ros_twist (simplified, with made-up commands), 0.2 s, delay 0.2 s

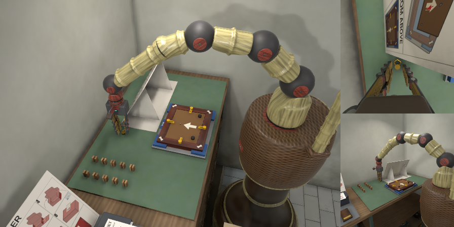R 769 -104 41, 0 0 -100, -95 30 0, 30. Base. Camera 576 845 1035, -3 -72 -69, -100 7 -3

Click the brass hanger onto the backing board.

twist: {linear: {x: 0.000, y: 0.000, z: 0.000}, angular: {x: -0.01, y: -0.01, z: -0.02}}
gripper: {position: 0.030}
cmd_vel: {linear: {x: 0.000, y: 0.000}, angular: {z: 0.00}}
